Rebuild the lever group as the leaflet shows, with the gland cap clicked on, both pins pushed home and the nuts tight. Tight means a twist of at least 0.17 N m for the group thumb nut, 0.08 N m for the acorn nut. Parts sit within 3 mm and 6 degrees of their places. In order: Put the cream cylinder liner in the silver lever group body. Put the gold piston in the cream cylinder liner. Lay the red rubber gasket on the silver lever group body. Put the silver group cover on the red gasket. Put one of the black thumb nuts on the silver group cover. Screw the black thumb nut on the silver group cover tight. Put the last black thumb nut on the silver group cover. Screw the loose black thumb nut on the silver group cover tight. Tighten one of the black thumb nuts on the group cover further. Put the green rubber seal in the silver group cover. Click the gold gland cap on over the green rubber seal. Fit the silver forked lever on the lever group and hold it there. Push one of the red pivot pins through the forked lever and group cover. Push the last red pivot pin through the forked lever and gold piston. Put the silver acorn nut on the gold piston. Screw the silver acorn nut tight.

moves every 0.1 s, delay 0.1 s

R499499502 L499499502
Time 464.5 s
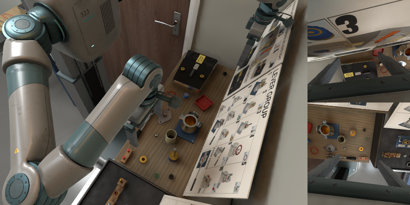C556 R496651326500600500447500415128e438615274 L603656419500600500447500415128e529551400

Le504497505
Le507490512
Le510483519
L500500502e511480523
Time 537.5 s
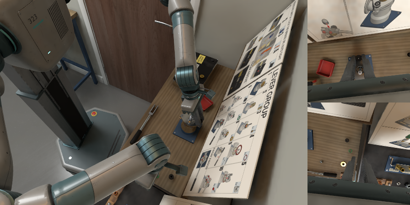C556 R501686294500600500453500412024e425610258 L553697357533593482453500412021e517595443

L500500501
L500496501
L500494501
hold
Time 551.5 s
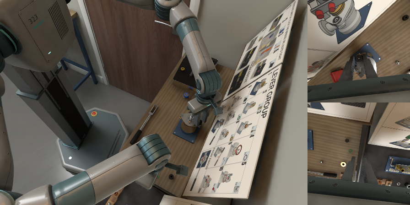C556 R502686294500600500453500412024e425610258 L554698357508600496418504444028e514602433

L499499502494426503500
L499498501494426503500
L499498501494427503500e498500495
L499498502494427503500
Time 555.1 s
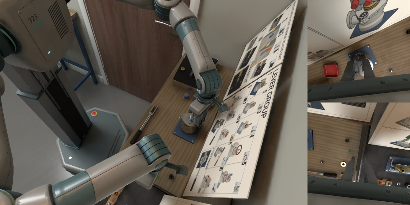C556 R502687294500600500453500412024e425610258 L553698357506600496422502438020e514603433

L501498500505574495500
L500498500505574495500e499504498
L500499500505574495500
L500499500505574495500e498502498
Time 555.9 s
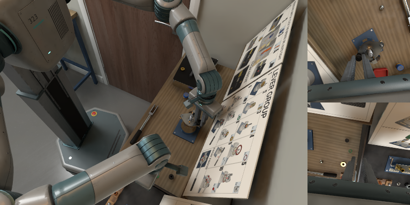C556 R502687294500600500453500412024e425610258 L553698357507600496445507583021e513604433

L499498500505574496500e499504496
L499498500505574496500
L499498500505574497500
L499498501505574497500e499504495
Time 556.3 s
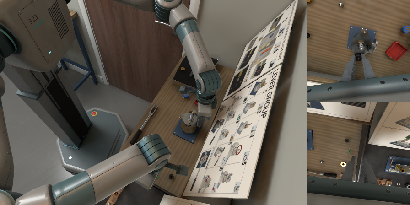C556 R502687294500600500453500412024e425610258 L553698357508600496524502597021e514605434

L499499501505570497500
L499499501504551497500
hold
hold
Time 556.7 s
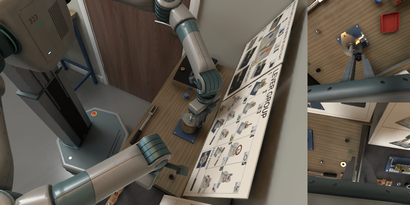C556 R502687294500600500453500412024e425610258 L553698357507600495581497558020e514606435

L500499501501503499500
hold
hold
hold
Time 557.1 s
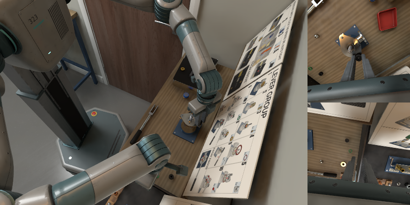C556 R502687294500600500453500412024e425610258 L553698357507600496584497554020e514606434

L500499501500500499514
L500499501500500499508
hold
hold
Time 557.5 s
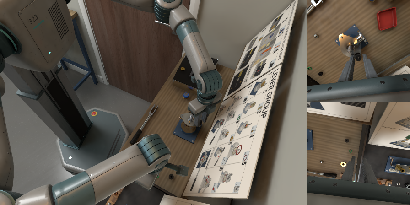C556 R502687294500600500453500412024e425610258 L554698357507600496584496553028e514606434

L498498502499488500500
L498498502497466501500e499500497
L499499502496445502500
L499499502495432503500
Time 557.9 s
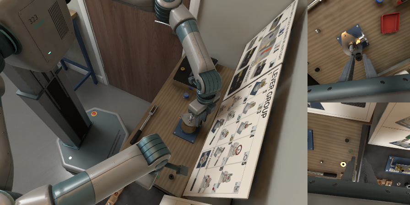C556 R502687294500600500453500412024e425610258 L553698357508600496573497569028e514606434

L499500501495428503500e497501494
L499499501494427503500
L499499501494427503500
L499498502494426503500e499501496
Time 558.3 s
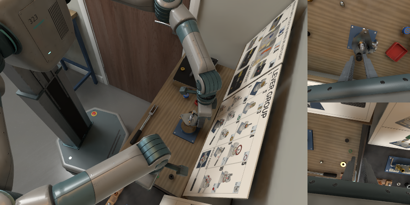C556 R502687294500600500453500412024e425610258 L554699357508600496502504600028e514605434

L499499502494426503500
L499499502495426503500e497499495
L499499501495427503500
L499499501495427503500e497500493
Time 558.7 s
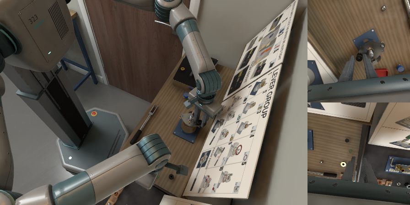C556 R502687294500600500453500412024e425610258 L554699357508600496427509568028e514605434

L499499502494427503500
L499499502494426503500e499500494
L499498502494426503500
L499499501494426503500e498500492
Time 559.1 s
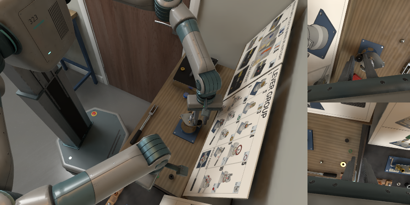C556 R502687294500600500453500412024e425610258 L554699357508600496401508493028e514604434

L498499501494427503500
L499499502494427503500e498498495
L499498502494427503500
L499498502494426503500
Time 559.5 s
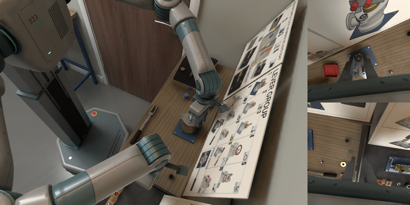C556 R502687294500600500453500412024e425610258 L553699357508600496438502422028e514603433

L499499502494426503500e498500495
L499499502494426503500
L499499501494427503500
L499498501494427503500e498500494
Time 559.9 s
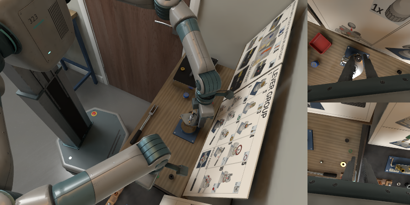C556 R502687294500600500453500412024e425610258 L554699357508600496515495401028e513601433

L499499501494427503500
L499498502494426503500e498497493
L498499502494426503500
L499498502494426503500
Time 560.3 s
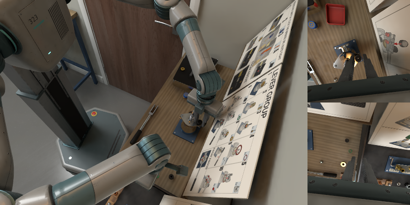C556 R502687294500600500453500412024e425610258 L554699357508600496583491445028e513600432

L498499501495439503500e498501493
L499499501497461502500
hold
L499498501499494500500
